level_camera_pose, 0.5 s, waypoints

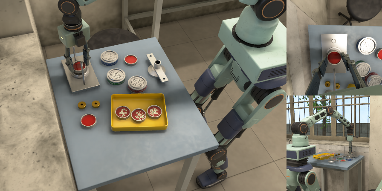R -205 864 850, -1 100 0, 80 0 60, 54. Base. Camera 929, 4 78 63, 100 -5 0
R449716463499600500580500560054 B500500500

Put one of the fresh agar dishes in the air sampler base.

R449718463499600501580500560050
